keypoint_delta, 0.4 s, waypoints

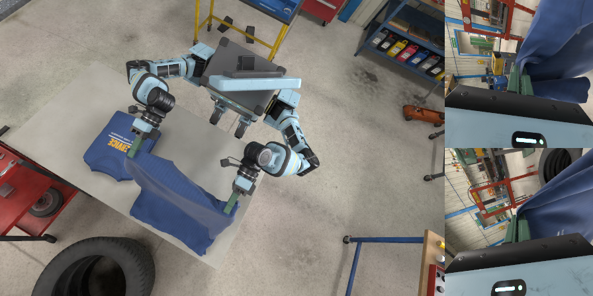R -196 744 270, -42 44 -79, 21 90 38, 3. L 132 740 91, -42 43 -80, 19 90 38, 3. Base. Camera 2043, 14 91 38, 99 -15 0

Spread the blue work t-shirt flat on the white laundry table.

R519530536510548521518549534 L518530536515543531513556527 B500500500
